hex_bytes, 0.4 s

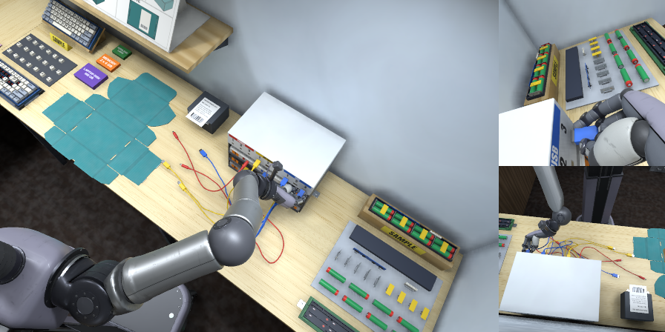R 205 935 402, 65 45 61, 51 33 -79, 0, tips 0 44 97, 14 60 106, 5 38 53, -8 37 48. Base. Camera 1130, 5 89 45, 100 -5 0

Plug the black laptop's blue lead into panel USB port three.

8137FF8118567D07BFFFF800800800800800800800800800800800800800800800
